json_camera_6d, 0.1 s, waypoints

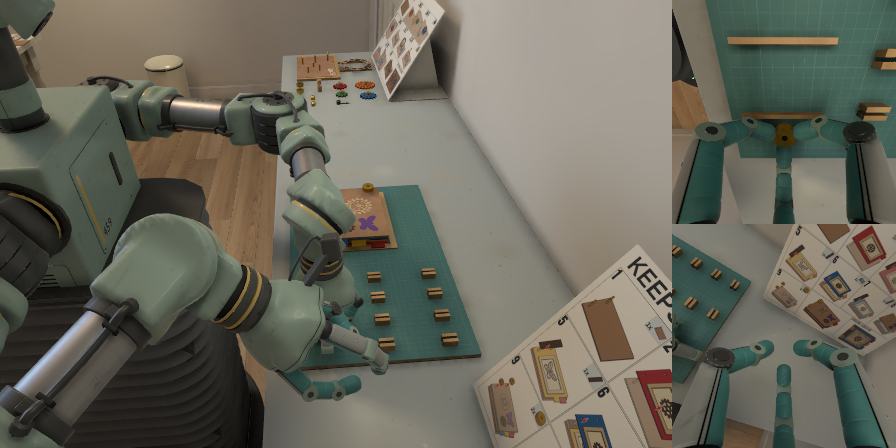R 28 155 522, 72 51 47, 7 62 -78, 27, tips 0 -22 146, 18 10 146, -19 11 146. L -15 178 757, 3 79 62, 83 -36 43, 19, tips 0 20 132, 16 -10 132, -13 -7 132. Base. Camera 626, -2 -79 -62
{"right": {"position": [0.028, 0.155, 0.522], "rotation": [0.693, -0.595, -0.408, 0.070, 0.618, -0.783], "gripper": 0.027, "thumb": [0.000, -0.022, 0.146], "index": [0.018, 0.010, 0.146], "middle": [-0.019, 0.011, 0.146]}, "left": {"position": [-0.015, 0.178, 0.757], "rotation": [-0.562, -0.499, 0.660, 0.827, -0.364, 0.429], "gripper": 0.019, "thumb": [0.000, 0.020, 0.132], "index": [0.016, -0.010, 0.132], "middle": [-0.013, -0.007, 0.132]}, "base": [0.000, 0.000, 0.000]}

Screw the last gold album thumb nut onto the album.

{"right": {"position": [0.027, 0.154, 0.522], "rotation": [0.694, -0.594, -0.406, 0.075, 0.621, -0.780], "gripper": 0.026, "thumb": [0.000, -0.022, 0.146], "index": [0.018, 0.010, 0.146], "middle": [-0.018, 0.011, 0.146]}, "left": {"position": [-0.014, 0.142, 0.770], "rotation": [-0.681, -0.437, 0.587, 0.731, -0.434, 0.526], "gripper": 0.005, "thumb": [0.000, 0.018, 0.132], "index": [0.012, -0.007, 0.130], "middle": [-0.010, -0.006, 0.130]}, "base": [0.000, 0.000, 0.000]}
